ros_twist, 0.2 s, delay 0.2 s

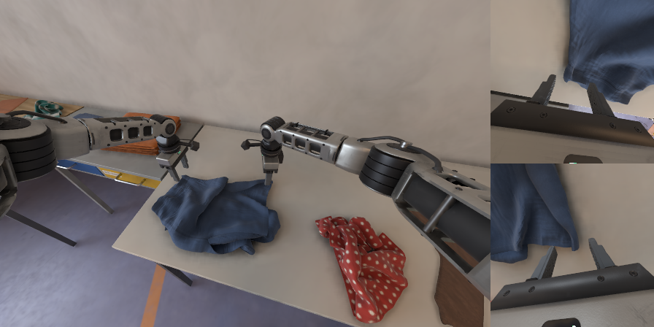R 540 -83 859, 0 0 -100, 100 0 0, 60. L 556 251 860, 0 0 -100, -97 25 0, 60. Base. Head 0 46. Camera 121 0 1355, 70 0 -72, 0 -100 0

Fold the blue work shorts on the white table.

right_twist: {linear: {x: -0.009, y: -0.006, z: -0.054}, angular: {x: 0.00, y: 0.00, z: 0.00}}
right_gripper: {position: 0.060}
left_twist: {linear: {x: -0.007, y: -0.001, z: -0.055}, angular: {x: 0.00, y: 0.00, z: 0.00}}
left_gripper: {position: 0.060}
cmd_vel: {linear: {x: 0.000, y: 0.000}, angular: {z: 0.00}}
head: {pan: 0.00, tilt: 0.00}
